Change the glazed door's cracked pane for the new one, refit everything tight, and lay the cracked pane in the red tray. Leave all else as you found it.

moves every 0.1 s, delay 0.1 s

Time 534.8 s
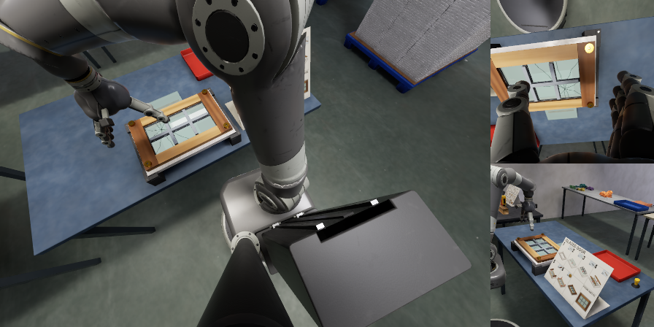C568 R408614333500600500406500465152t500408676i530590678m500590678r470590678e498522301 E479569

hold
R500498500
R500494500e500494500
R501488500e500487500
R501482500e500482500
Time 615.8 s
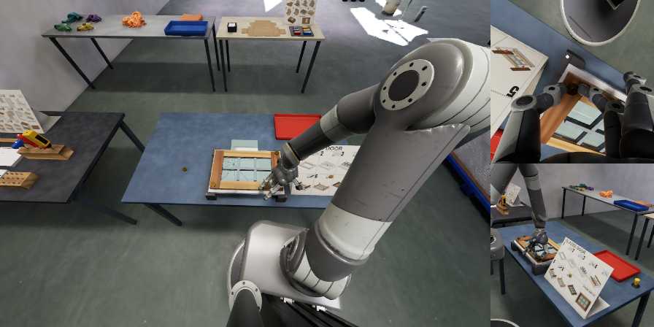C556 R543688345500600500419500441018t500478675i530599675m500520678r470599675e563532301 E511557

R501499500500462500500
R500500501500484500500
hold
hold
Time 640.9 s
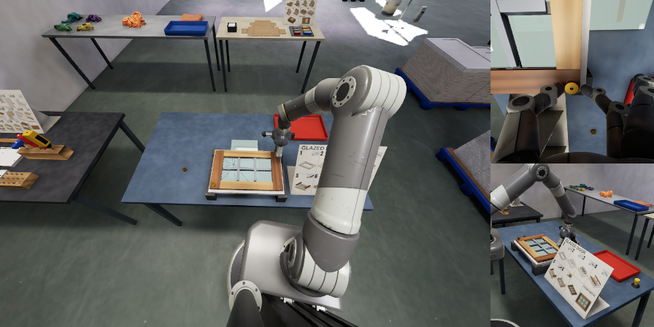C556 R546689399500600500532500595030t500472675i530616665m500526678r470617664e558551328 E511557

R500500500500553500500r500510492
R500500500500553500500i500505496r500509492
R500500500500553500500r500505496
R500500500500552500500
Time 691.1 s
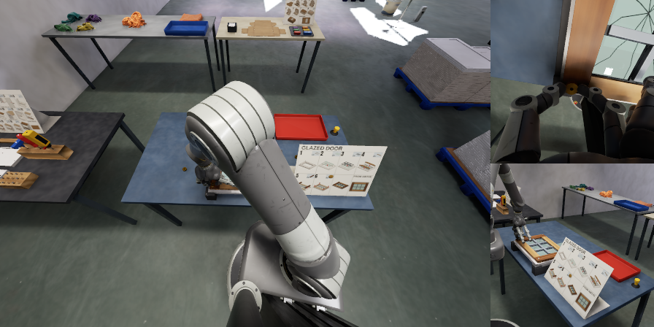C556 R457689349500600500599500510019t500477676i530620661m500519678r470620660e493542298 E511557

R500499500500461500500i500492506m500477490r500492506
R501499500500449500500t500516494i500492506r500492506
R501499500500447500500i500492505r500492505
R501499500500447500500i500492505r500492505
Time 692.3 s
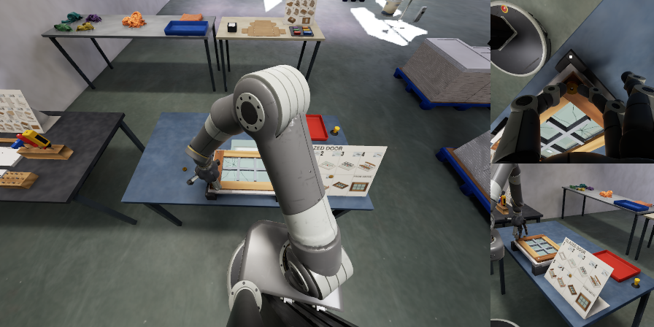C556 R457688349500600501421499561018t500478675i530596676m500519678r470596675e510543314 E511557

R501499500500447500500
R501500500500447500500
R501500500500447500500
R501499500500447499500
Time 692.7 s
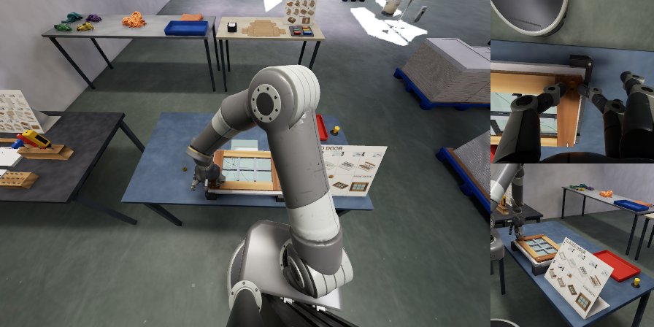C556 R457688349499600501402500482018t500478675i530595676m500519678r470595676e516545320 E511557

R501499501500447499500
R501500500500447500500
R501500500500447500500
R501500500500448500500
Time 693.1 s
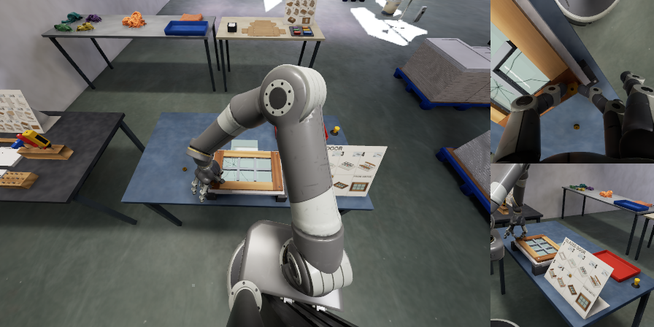C556 R457688349500600501447500415018t500479675i530595676m500520678r470595676e522548325 E511557

R501500501500449500500t500514495
R501499500500450499500t500507498m500489496
R501500500500450499500t500499500m500500501
R501500500500473500500t500498500m500502500e501500501
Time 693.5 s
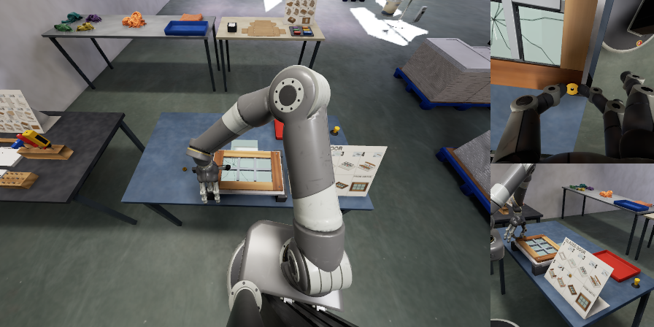C556 R457688349500600500523500403019t500478676i530595676m500521678r470595676e527552330 E511557

R501500500500515500500t500497500m500502500e490492491
R500501500500543500500t500496500m500503499
R499500500500551500500
R500499500500552500500m500503500
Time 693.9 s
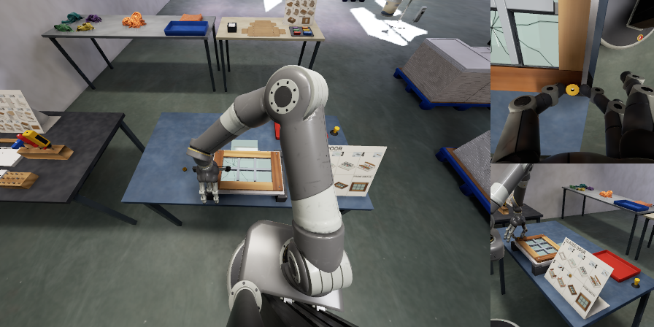C556 R457689349500600500476500403027t500474676i530595676m500524678r470595676e522549326 E511557

R500499500500552500500
R500500499500553501500i500511494m500501500r500511494
R500500500500553500500t500499500i500517491r500517491
R500499500500553500500i500520488r500517490
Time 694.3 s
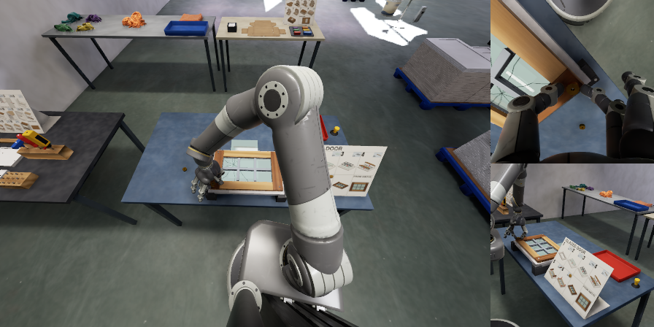C556 R457689349500600500412500452029t500473676i530604672m500526678r470604672e516546320 E511557

R500500499500553500500i500516489r500516489
R500500499500553500500t500499500i500512490r500514490
R501500500500553500500i500509493r500511492
R500500500500553500500i500506495
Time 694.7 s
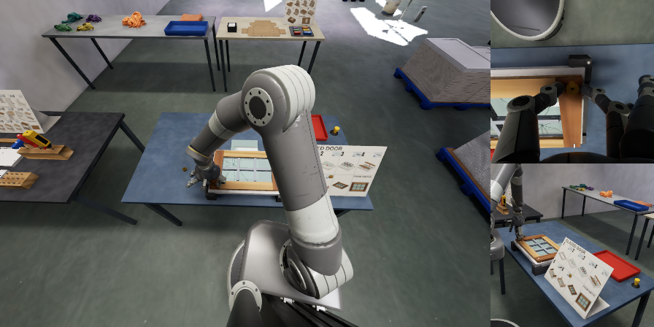C556 R457689349500600500406500533030t500472676i530622660m500526678r470623659e510543315 E511557

R500499500500552500500r500502498
R500499500500552500500
R500500500500553500500i500502498r500502498
R500500500500553500500r500504497
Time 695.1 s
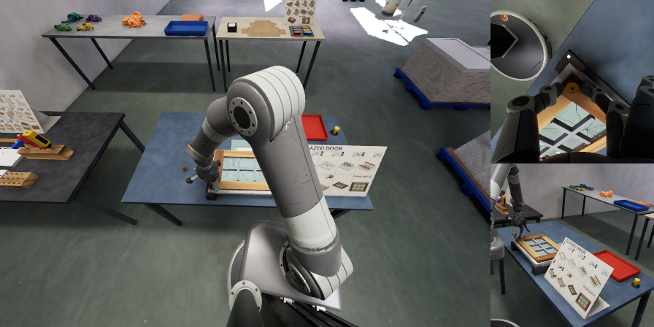C556 R457689349500600500461500592031t500472676i530622660m500526678r470622660e504542309 E511557

R500500500501553500500
R501500500501553500500r500502498
R500500499500552501500
R500500499500552501500t500505500m500495500
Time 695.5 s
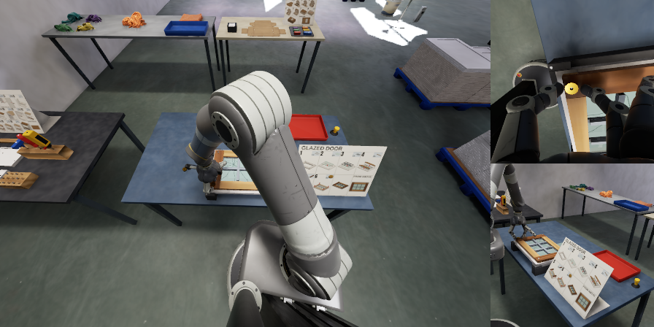C556 R457689349500600500542500591031t500472676i530622659m500526678r470625657e498542304 E511557

R500500500500553500500
R500499500500544500500m500495500
R500499500500523500500t500499500m500495500
R501500500t500504499i500502498m500493498r500499501
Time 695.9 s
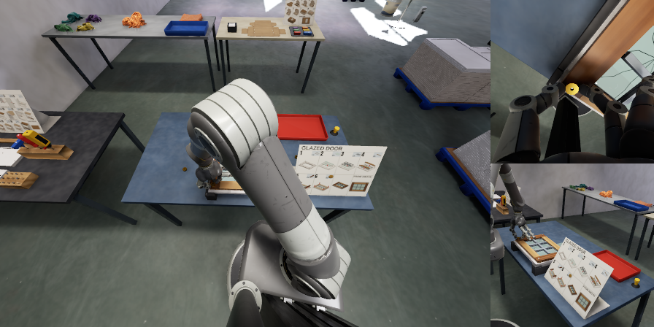C556 R457688349499600500587501549023t500475676i530622659m500522678r470625657e494542299 E511557

Rt500510497i500499501m500484494r500494505
Rt500517494i500495504m500477490r500493506
R500500500500491499500i500492507r500492506
R500500500500470499500t500517494i500491507m500476490r500492506
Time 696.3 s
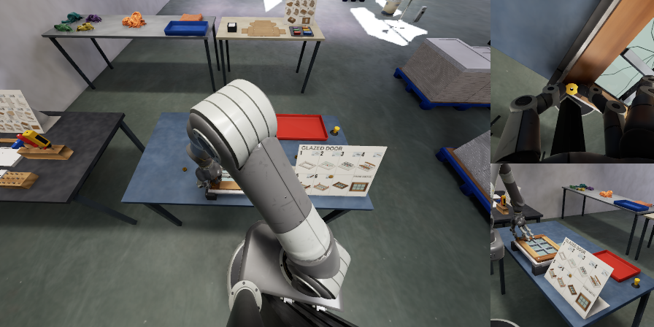C556 R457689349500600500584500554019t500477675i530617663m500519678r470618662e494542299 E511557

R501500500500453500500i500492506r500492506
R501499500500447501500t500516494i500493505r500492505
R501500500500446500500r500492505
R501500500500446500500r500492505
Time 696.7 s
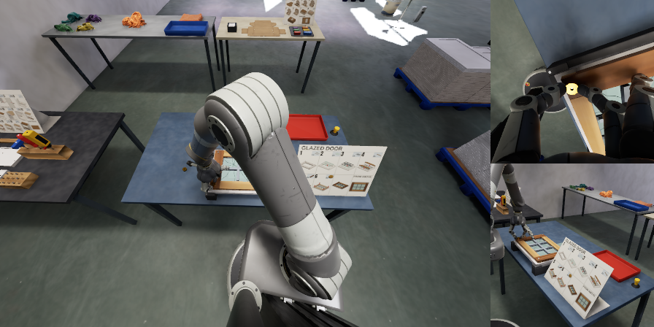C556 R457689349500600500522500598019t500477675i530609670m500519678r470608669e499542305 E511557

R501499500500447500500i500498501r500492505
R501500500500447500500r500492505
R501500500500447500500i500498501r500493503
R501500500500447500500i500497502r500496502
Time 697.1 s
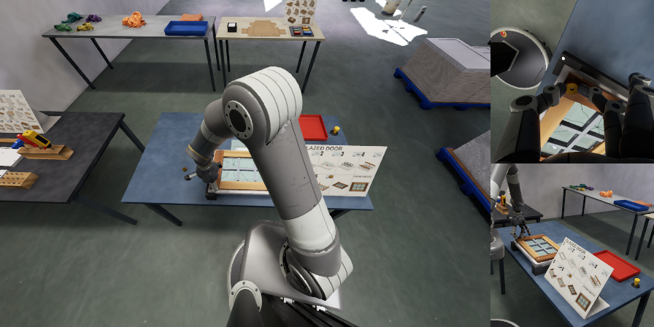C556 R457688349500600501442499581019t500478675i530606671m500519678r470599675e506542311 E511557

R501500500500447500500
R501500500500447499500i500497502r500497501
R501500500500447499500i500499500r500497501
R501500500500447500500
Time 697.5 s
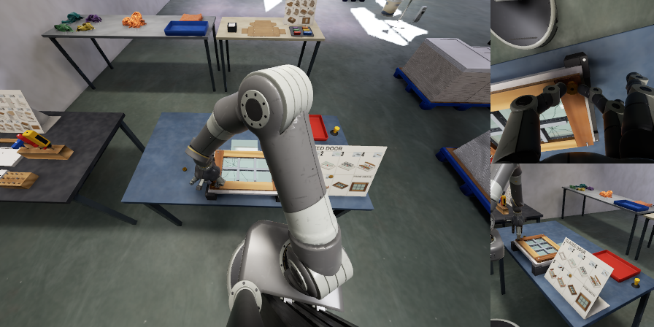C556 R457688349500600501401500511019t500478675i530603673m500519678r470595676e512544316 E511557

R502500500500447500500
R501500500500447500500i500497501
R501500501500448499500i500495502
R501500501500447499500
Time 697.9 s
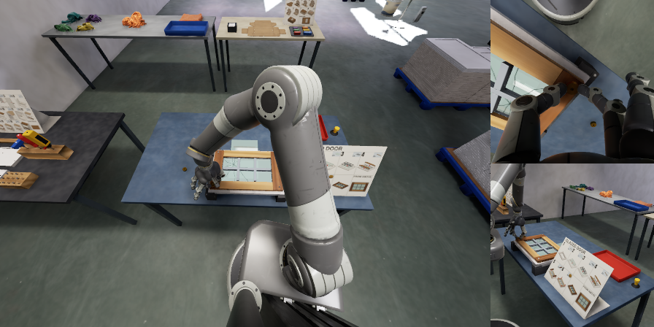C556 R457688349500600501424500434018t500478675i530600674m500520678r470594676e518546322 E511557

R501500500500447500500i500495502
R501500500500449500500
R501500501500450500500t500510497i500498501m500483494
R501500501500449500500t500502499i500502499m500496499
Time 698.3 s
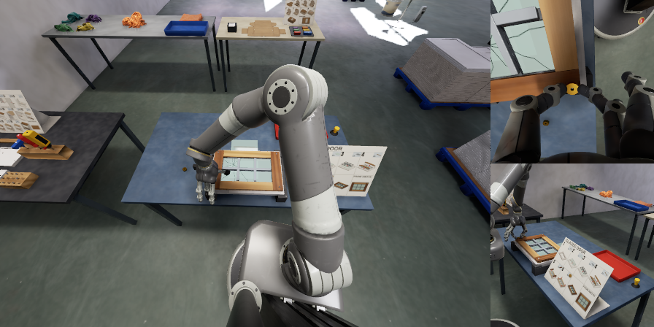C556 R457688349500600500495500400019t500478675i530596676m500520678r470594676e524549327 E511557

R501500500500459500500t500499500m500501500
R501501500500498500500t500498500m500502500
R500501500500535500500t500497500m500503500
R500500500500549500500t500496500m500503500
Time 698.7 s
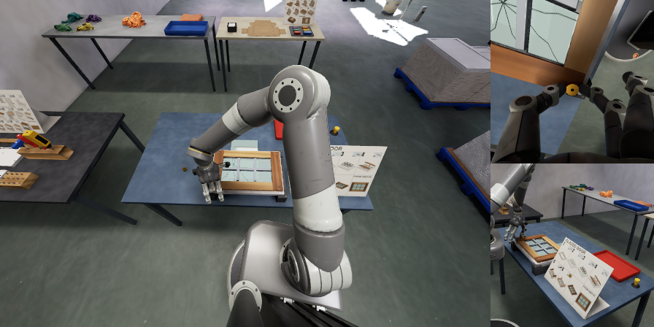C556 R457689349500600500504500400024t500476676i530598675m500523679r470594676e524550327 E511557

R500500500500552500500
R500500500500552500500t500498500i500504498m500502500r500504498
R500499500500553500500i500509495r500510495
R500499499500553500500i500513492r500516491
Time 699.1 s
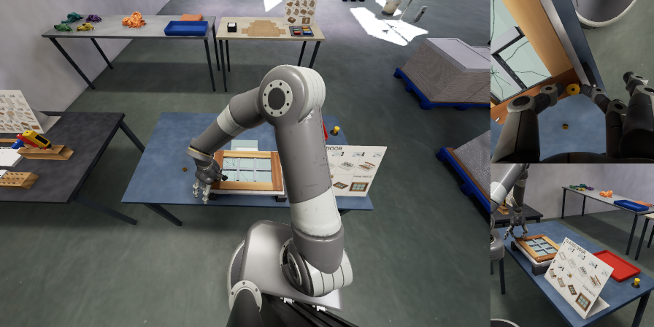C556 R457689349500600500430500429029t500473676i530602673m500526679r470598675e519547322 E511557

R500500500500553500500t500499500i500517489r500519488
R500500500500553500500i500516489r500518488
R500500500500553500500i500512491r500513490
R500499499500553500500i500507494r500508494
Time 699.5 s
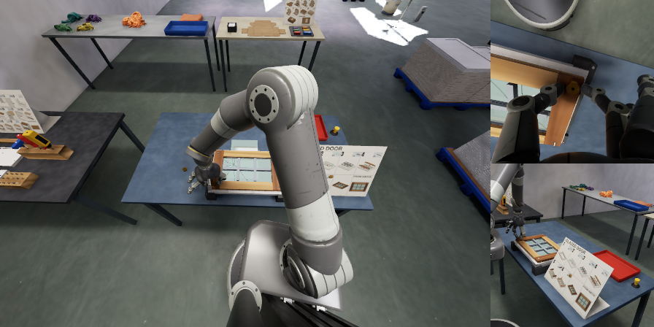C556 R457689349500600501400500504030t500472676i530620660m500526679r470620661e512544317 E511557

R501500499500553501500i500504497r500504496
R501500500500553501500r500503498
R500499500500553500500i500501499
R499499500500552500500
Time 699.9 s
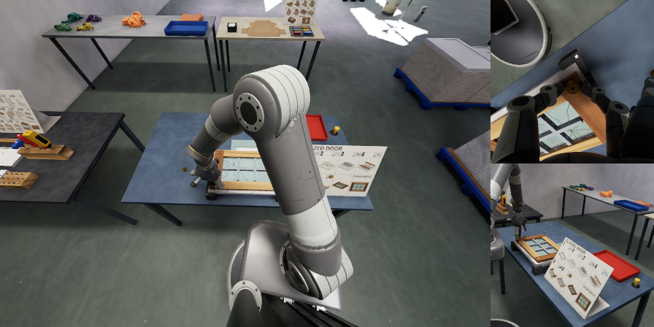C556 R457688349500600500436500577031t500472676i530624657m500526679r470625657e506542311 E511557

R500500500500552500500
R501500500500553500500
R500500499500553500500
R500500499500553500500
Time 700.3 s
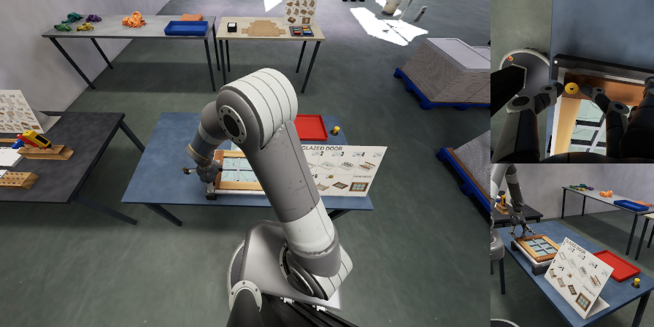C556 R457689349500600500514500599031t500472676i530624657m500526679r470625657e500542306 E511557

R500500500500553500500t500503500m500495499
R500500500500553500500t500505500m500494499
R500500500501550500500
R500500500501531500500t500504500m500495500
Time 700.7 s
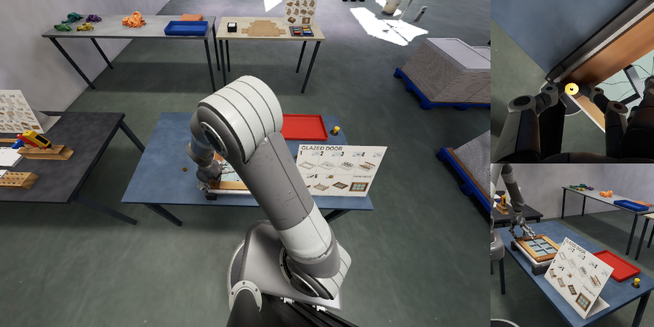C556 R457689349500600500582500557023t500475676i530624657m500521678r470625657e494542300 E511557

R500500500500510500500t500502499m500498499
R501500500500501500500t500507498i500497503m500488496r500497502
Rt500513495i500494505m500479491r500494506
R500499500500497500500t500516494i500493506m500476490r500493506
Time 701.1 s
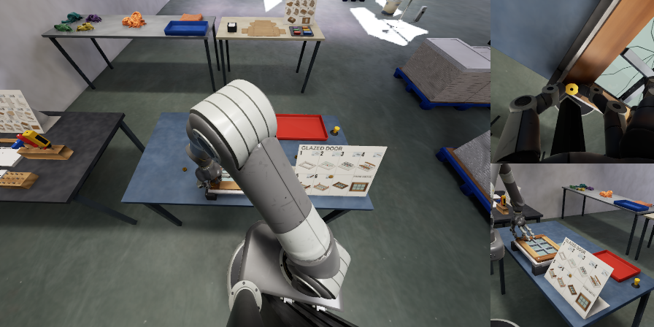C556 R457689349500600500587500549020t500476676i530622659m500520677r470622660e493542299 E511557

R500499500500479500500t500516494i500492506m500476490r500492506
R500499500500458500500i500492506r500492506
R500499500500448500500i500492506r500492506
R501499500500446500500i500492505r500492505
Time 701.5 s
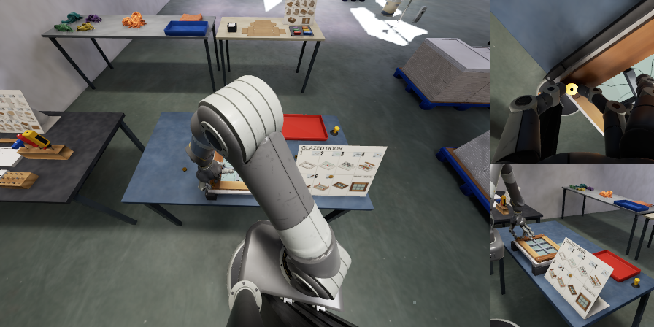C556 R457689349500600500549500587019t500477675i530613666m500519677r470612667e497542303 E511557

R501499500500447500500i500492505r500492505
R501499500500447500500i500492505r500492505
R501499500500447500500i500492505r500492505
R501499499500447500500i500492504r500493504
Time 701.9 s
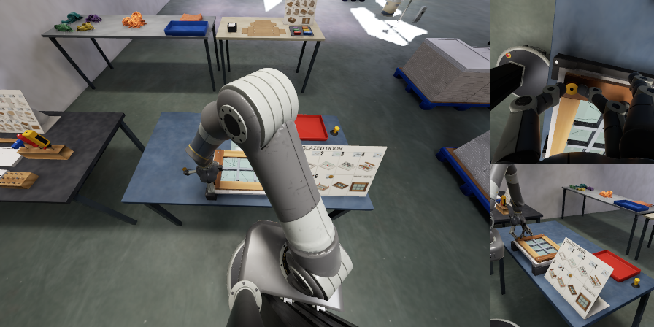C556 R457689349500600501468499595019t500477675i530603672m500519677r470603673e504542309 E511557

R501499499500447500500i500493504r500496502
R501500500500447499500
R501500500500447499500i500496502r500499500
R501499500499447500500
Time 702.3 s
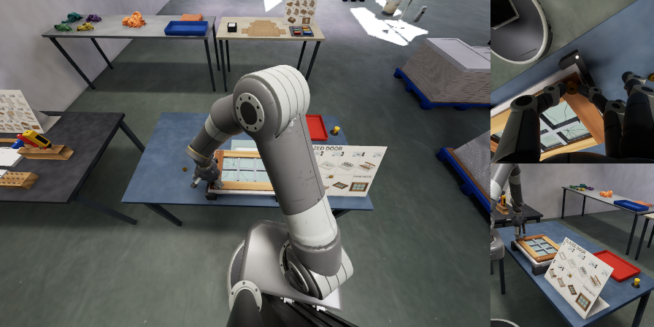C556 R457689349500600501408500540019t500477675i530596676m500519677r470598675e510543314 E511557

R502499500499447500500i500499500r500498501
R502500500500447500500r500497501
R501500500500447500500
R501500500500448499500
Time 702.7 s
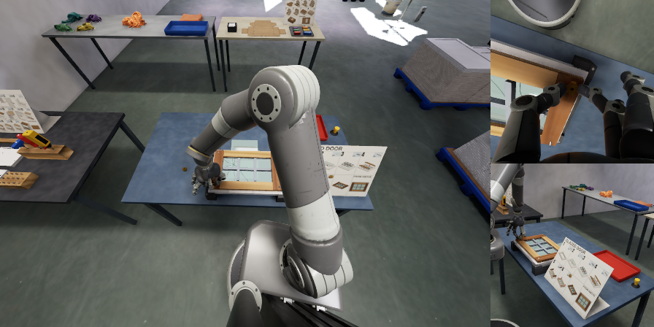C556 R457688349500600500409500459018t500478675i530595676m500519678r470595676e516545320 E511557

R501500500500447500500
R501500500500447500500
R501499500500448500500
R501500500500449500500t500512496i500499500m500479492
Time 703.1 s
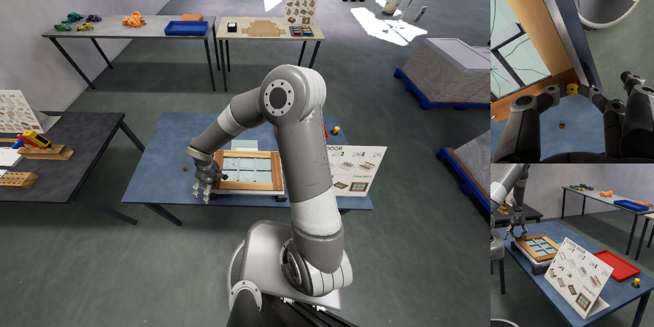C556 R457688348500600500469500405018t500478675i530595676m500519678r470595676e522549325 E511557

R501500501500450500500t500505498m500491497
R501500501501451500500t500499500i500501500m500501500
R501500501501481500500t500498500i500501500m500502500
R501500500500523500500t500497500m500502500
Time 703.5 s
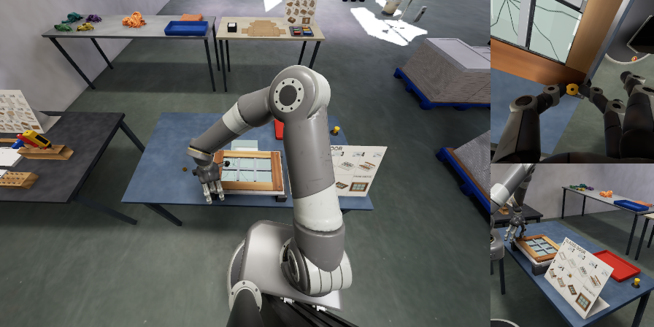C556 R457688349500600501527501404022t500477675i530596676m500522678r470595676e526551329 E511557

R500500499500546500500t500496500m500502500
R499500499500551500500
R500500500500552500500t500499500m500501499
R501500500500553500500t500499500i500509495m500502499r500510495
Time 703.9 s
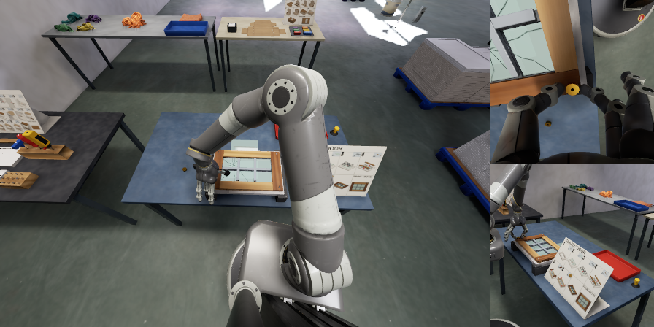C556 R457689349500600501453501412027t500473675i530596676m500524678r470595676e521548324 E511557

R500500500500553500500i500517491m500502500r500517491
R500499500500553500500i500516491r500516491
R500499500500553501500i500513492r500513492
R500500499500553501500t500499500i500510492r500511492
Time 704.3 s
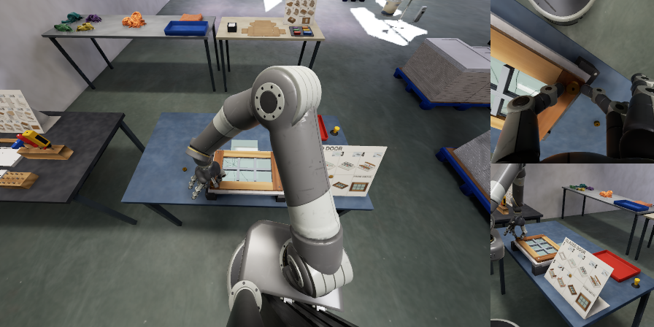C556 R457688349500600501403500475030t500473675i530613667m500526678r470612667e515545319 E511557

R500500499500553500500i500510492r500510492
R500500500499553500500i500505496r500508494
R500500500500553500500i500509492
R501499500500552500500i500505496r500503498
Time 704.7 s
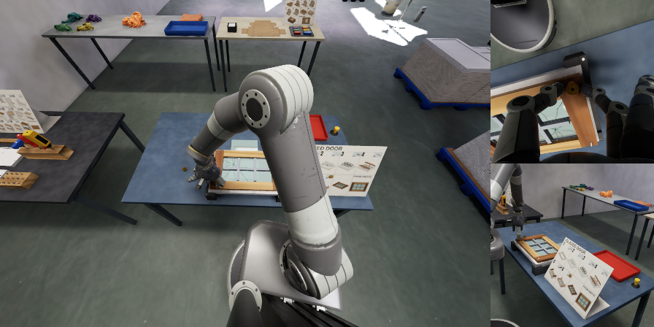C556 R457689349500600500417500555031t500472675i530621660m500526678r470624658e509543313 E511557

R500499499500552500500i500503497
R500500500500553500500
R500500500500553500500i500501499
R500500500500553500500i500504496r500501499
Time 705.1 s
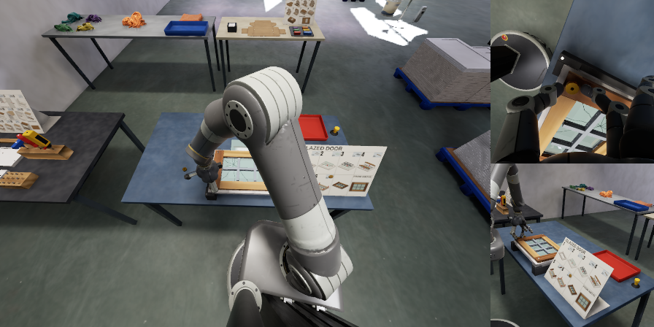C556 R457688349500600500485500599031t500472675i530622660m500526678r470624657e503542308 E511557

R500500500501553500500i500504496
R500500500501552500500
R500500499500553500500t500508500i500502498m500495500
R501500500500553500500t500509500
